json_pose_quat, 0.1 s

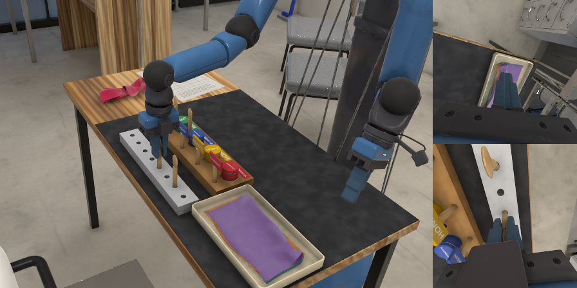R 609 -85 85, 1 0 -100, 100 -4 1, 11. L 412 384 188, 40 6 -91, 90 12 41, 0. Base. Camera 1084 809 790, -50 -67 -56, -82 57 6
{"right": {"position": [0.609, -0.085, 0.085], "rotation": [0.004, 0.720, 0.694, 0.001], "gripper": 0.011}, "left": {"position": [0.412, 0.384, 0.188], "rotation": [0.137, 0.644, 0.736, 0.158], "gripper": 0.000}, "base": [0.000, 0.000, 0.000]}

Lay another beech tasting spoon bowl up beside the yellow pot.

{"right": {"position": [0.609, -0.085, 0.086], "gripper": 0.008}}
